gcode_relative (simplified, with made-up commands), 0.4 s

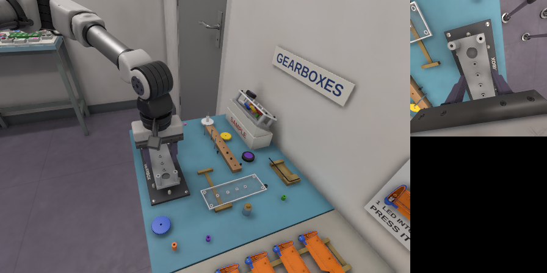R 543 -245 41, 0 0 -100, -75 67 0, 55. Base. Camera 241 -512 444, 70 33 -63, 47 -88 5

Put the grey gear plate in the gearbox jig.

G91 G1 X0.0 Y0.0 Z-6.9 A0.0 B0.0 C0.0 S49.7
